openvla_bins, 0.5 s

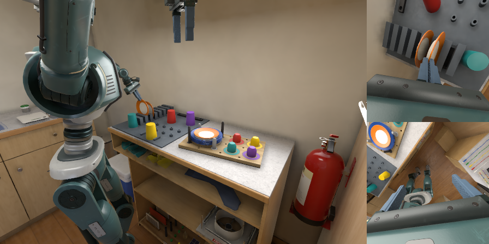R -2 -240 510, 2 93 37, 29 35 -89, 110. L -318 -169 1316, 44 76 47, -49 64 -59, 2. Base. Camera 1341, -2 -93 -37

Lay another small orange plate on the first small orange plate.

128 128 128 128 128 128 255 160 92 84 126 128 128 0 128 128 128
